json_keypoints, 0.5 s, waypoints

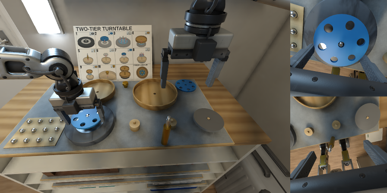R 384 -124 238, 0 0 -100, 0 -100 0, 110. L 406 190 75, 0 0 -100, 5 -100 0, 106. Base. Camera 124 -4 421, 75 -4 -66, -5 -100 0
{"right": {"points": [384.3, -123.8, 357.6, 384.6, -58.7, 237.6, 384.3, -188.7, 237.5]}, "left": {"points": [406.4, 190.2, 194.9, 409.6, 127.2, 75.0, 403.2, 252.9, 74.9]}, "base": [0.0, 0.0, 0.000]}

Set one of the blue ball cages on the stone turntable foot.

{"right": {"points": [384.3, -123.8, 357.5, 384.5, -58.7, 237.6, 384.2, -188.7, 237.4]}, "left": {"points": [406.4, 191.3, 182.1, 409.3, 134.8, 62.2, 403.6, 247.6, 62.1]}, "base": [-0.6, 0.0, 0.000]}
